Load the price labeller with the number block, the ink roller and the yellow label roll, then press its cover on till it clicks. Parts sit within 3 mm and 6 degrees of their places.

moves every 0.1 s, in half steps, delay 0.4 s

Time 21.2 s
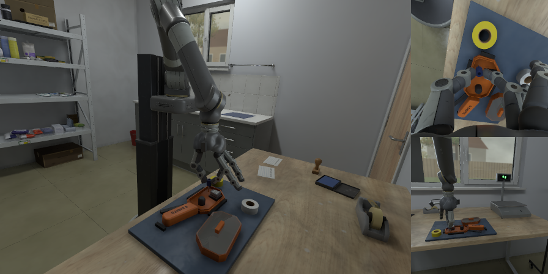C516 R509584413506600498594494467012t500481676i530610668m500516678r470611668e459439459

R502510501
R500510500
R500510500
R500510500
R500510500
R500510500
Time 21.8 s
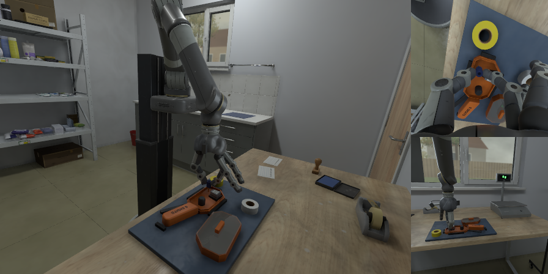C516 R509586413505600499594495467012t500481676i530610668m500516678r470611668e461441457

R500508500
hold
hold
hold
R500500500t500502499m500497499r500503498
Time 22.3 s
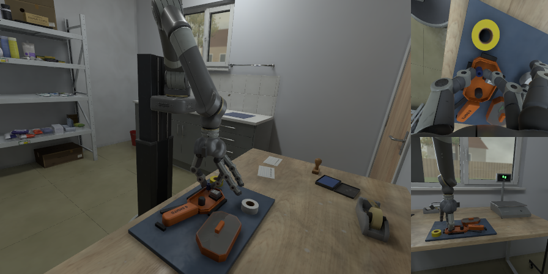C516 R509589413505600499594495467012t500481676i530610668m500516678r470611668e461442456

R500502500t500501500m500499500r500501500
Rt500499500m500501500
Rt500497500m500503500
Rt500496500m500504500r500498501
Rt500496500r500497502
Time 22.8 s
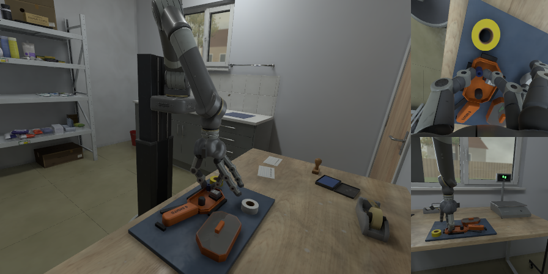C516 R509589413505600499594495467012t500481676i530610668m500516678r470612668e462442456

Rt500498500i500506496r500505497
R500498500i500510493r500511492
R500492500i500511492r500512491
R500482500i500508494m500500499r500509493
R501470503i500505496
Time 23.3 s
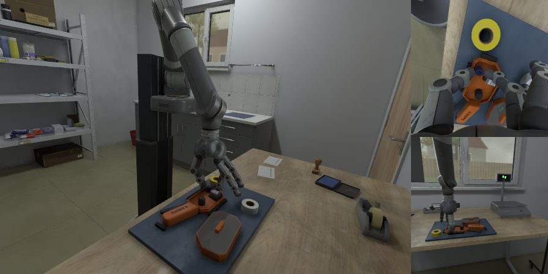C516 R509590413505600499594495467021t500477676i530612667m500521679r470611668e462443456

R503464506t500497500m500503500r500503497
R509476519500502500500t500489499i500501499m500512500
R516492535501506503500t500481499m500520500e512484512
R524498549501508503500t500481500m500519500r500501499e525484512
R529500557502508504500t500486500i500502498m500513500
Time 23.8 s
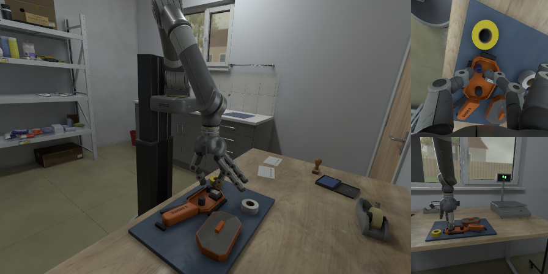C516 R509585413505600498594495468021t500476676i530624658m500521678r470623659e461438459

R526502555502506504500
R522502545501506503500
R512502528
R506500513
R502498504502500501500
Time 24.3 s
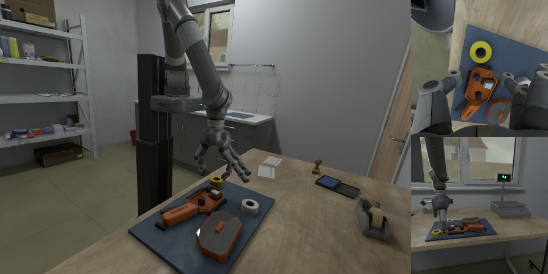C516 R515582425503600499592497462062t500457676i530623659m500542678r470624657e468434463

hold
R502500501
hold
hold
hold
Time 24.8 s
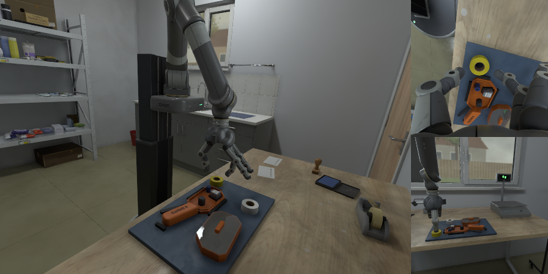C516 R517583430501600499592499460065t500455676i530623659m500543678r470625657e471433465

R500508500
R500516500
R500524500
R498530499t500501500i500502498m500499500
R498530499t500503499i500500499m500495499r500497502
R500524500t500503500i500502498m500497500r500501500
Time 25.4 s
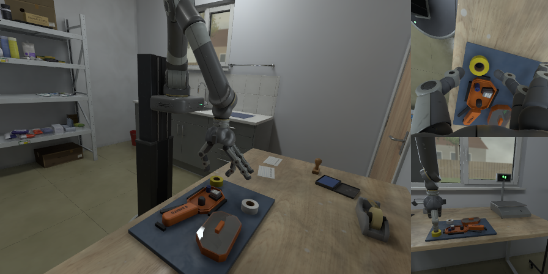C516 R517584431501600500592499460065t500455676i530623659m500543678r470625657e471434464

R502516501t500505500m500495500
R500508500t500505500m500496500r500502499
Rt500505500m500495500
Rt500505500m500495500
Rt500505500m500495500
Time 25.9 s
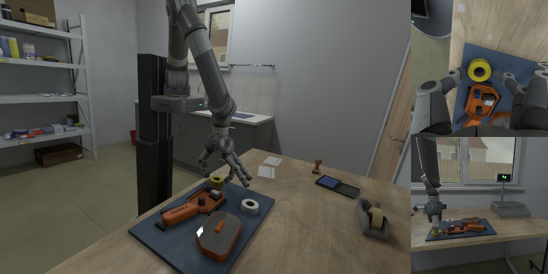C516 R517591431501600500592499460060t500457676i530620661m500540678r470624658e474438460

Rt500501500m500499500
Rt500502499i500501499m500496499r500497502
R500492500i500498501r500495504
R500480500t500503500i500497502m500494499r500494505
R500462500t500503500i500498502m500495499r500492506
R498450496r500492506
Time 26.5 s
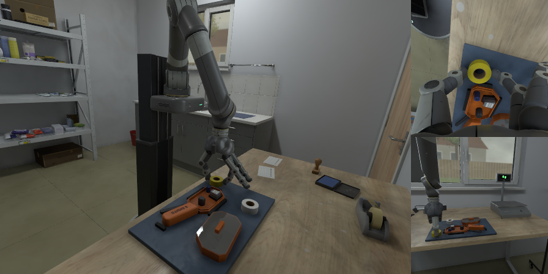C516 R517592430501600500592499460051t500462676i530622660m500536678r470625657e474438460

R492456479500502500500i500502498r500493505
R482474459500504500500
R473490431500504500500e465518481
R464498407500506500500
R458500394500508500500
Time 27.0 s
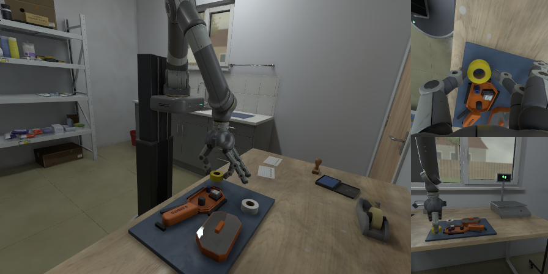C516 R516582428501600499591498459050t500462676i530616665m500535678r470613666e470433464

R458500394500508500500
R466502412500506500500
R473504435500504500500
R483508462
R493514484498502499500
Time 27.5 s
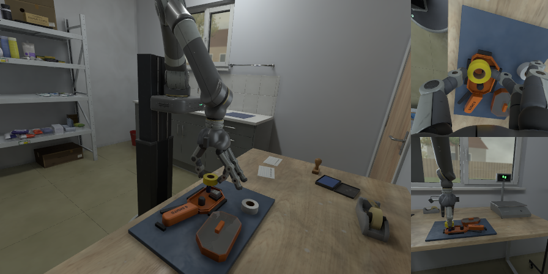C516 R507581404501600500589499454050t500462676i530611668m500535678r470612667e461441457

R499514495
R501508498
R502504501
hold
hold
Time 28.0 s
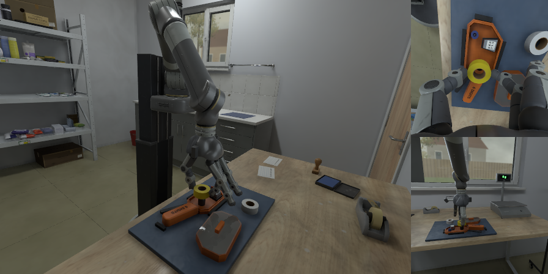C516 R503583394502600500588498452050t500462676i530611668m500535678r470612667e459447453

R500498500
hold
hold
hold
R503502499
R503504499499500502500
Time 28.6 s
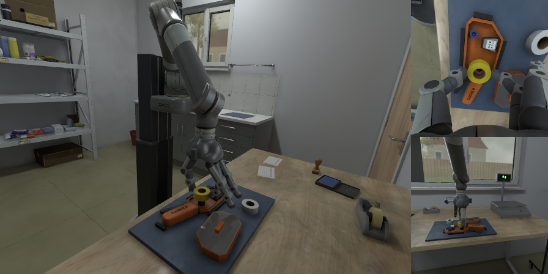C516 R503584394502600500588498452050t500462676i530611668m500535678r470612667e460447453

R502506501
R500508500
R500510500
R500510500
R500512500
R500512500
R500510500
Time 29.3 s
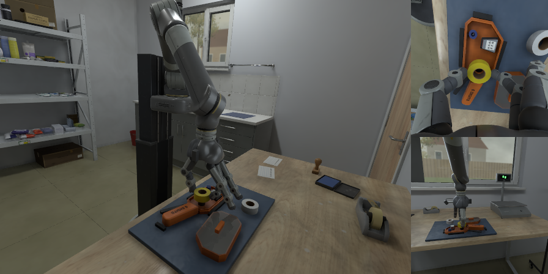C516 R503586394501600499588499452050t500462676i530611668m500535678r470612667e461448452

R499508502
hold
R500500500
hold
Rr500499501
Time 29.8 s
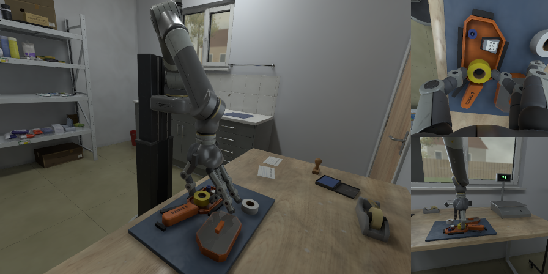C516 R503589394501600499588499452050t500462676i530611668m500535678r470612667e461450451

Rt500502500i500503498m500498500r500499500
R500500500t500499500i500501500m500501500r500500499
R500502500t500498500m500502500r500501499
Rt500497500m500503500
Rt500497500r500501500
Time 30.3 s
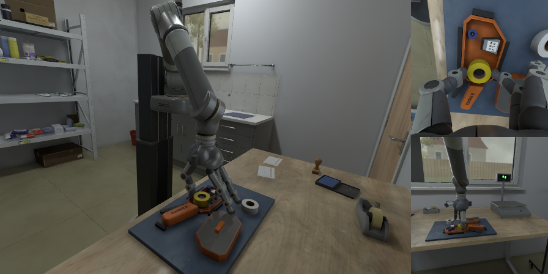C516 R503589394501600499588499452050t500462676i530611668m500535678r470611668e461450451

Rt500498500i500504497m500502500r500505497
Ri500509493m500502500r500508494
R500494500i500510492r500509493
R500486500i500508493r500508494e492496502
R500470500i500505495r500505496
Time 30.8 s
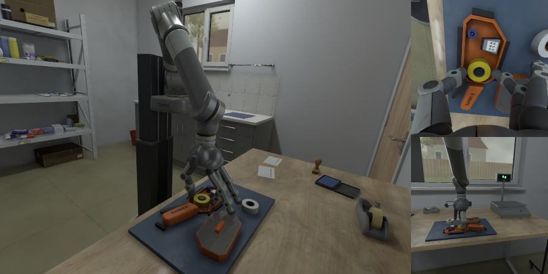C516 R503589394501600499588499452056t500459676i530612667m500538678r470613666e461450451

R500454500t500501500i500504497m500499500r500503497
R507456488t500509500m500491500
R512472472t500512500m500488500
R519488448t500512500m500488500
R526498425502498501500t500512500m500488500
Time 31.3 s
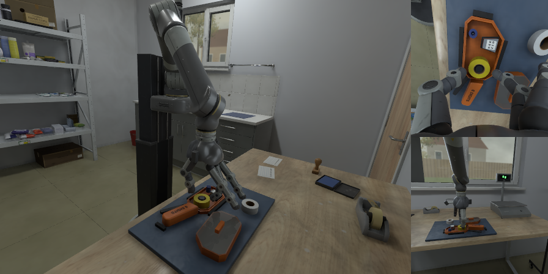C516 R503581393501600499588498452057t500459676i530624657m500539678r470624658e460447453

R533500413t500503499i500498502m500496499r500499502
R536500407t500504499i500495504m500495499r500496504
R531500416t500501500i500499500m500499500r500500501
R525500434498498499500t500503499i500499501m500496499r500497502
R517500455t500503501i500504497m500499501r500502498
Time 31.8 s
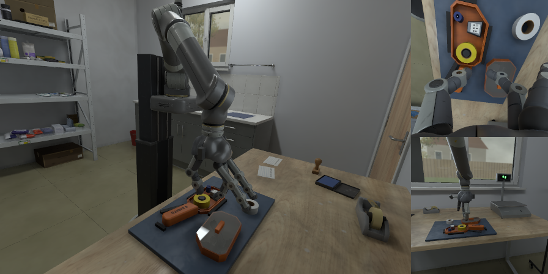C516 R510579375501600500588500453027t500473676i530624657m500523678r470624657e465456448

R508500475t500501500i500501500m500498500r500501499
R502498489t500502500i500497502m500497500r500502499
R499498497t500501500i500500499m500498500r500504496
Rt500503499i500498502m500497499r500501499
Rt500501500i500503498m500502500r500504497
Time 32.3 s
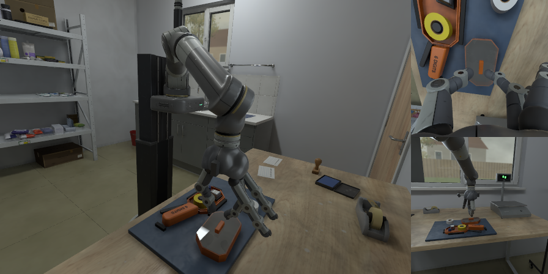C516 R515579361501600500588499453022t500476676i530624658m500521678r470621661e474472443

Rm500502501
hold
hold
hold
R500508500r500502498
